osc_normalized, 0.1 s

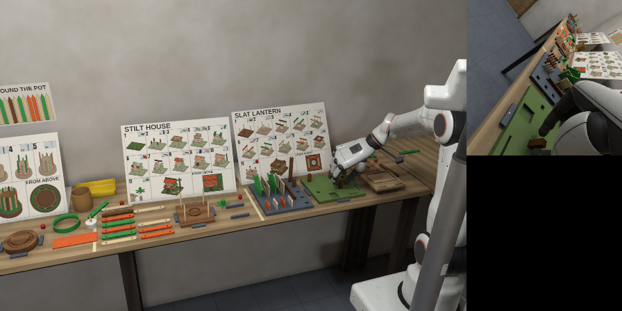R 575 5 48, 33 -1 -94, 6 100 1, 11, tips 21 43 177, 22 89 178, 9 62 98, -14 60 89, -32 58 81. Base. Camera -592 793 871, 85 -25 -46, -29 -96 -1

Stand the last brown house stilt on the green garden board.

[0.000, -0.001, 0.010, 0.000, 0.000, 0.000, 0.85, 0.000, 0.000, 0.000, 0.000, 0.000, 0.000, 0.000, 0.000, 0.006, 0.000, 0.000, 0.000, 0.004, -0.002, 0.008, 0.000, 0.000, 0.000]
